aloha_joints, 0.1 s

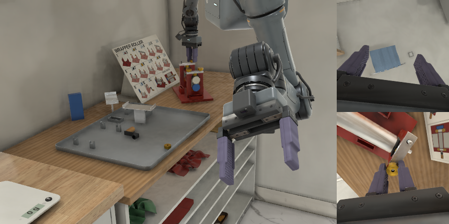R joints 33 101 -112 64 -15 35 -147, 29 -819 1012, 0 0 -100, 70 -71 0, 24. L joints -20 0 66 134 0 -70 -10, 161 703 1208, 19 82 -54, -77 47 44, 94. Torso joints 625. Base. Camera 331 1212 1499, -8 -93 -35, -99 10 -4
[-0.344, -0.002, 1.158, 2.341, -0.006, -1.226, -0.170, 1.00, 0.579, 1.768, -1.947, 1.121, -0.259, 0.606, -2.572, 0.26, 0.625, 0.000, 0.000, 0.000]

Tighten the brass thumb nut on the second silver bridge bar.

[-0.344, -0.002, 1.157, 2.340, -0.006, -1.226, -0.170, 1.00, 0.631, 1.771, -1.977, 1.118, -0.286, 0.603, -2.350, 0.00, 0.625, 0.000, 0.000, 0.000]
